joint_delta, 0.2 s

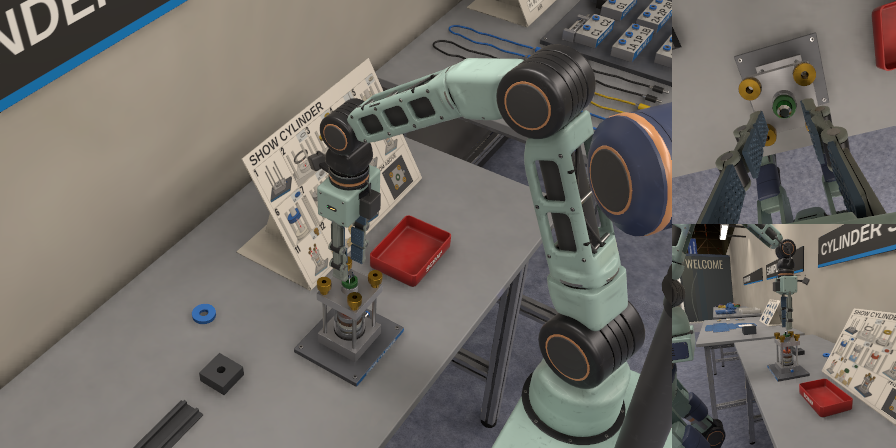R joints 17 17 9 111 -4 53 -3, 459 -69 214, 0 0 -100, -6 -100 0, 40. Torso joints 371. Camera -104 858 1289, 40 -62 -67, -85 -53 -1

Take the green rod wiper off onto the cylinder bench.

R497522497519495459505500
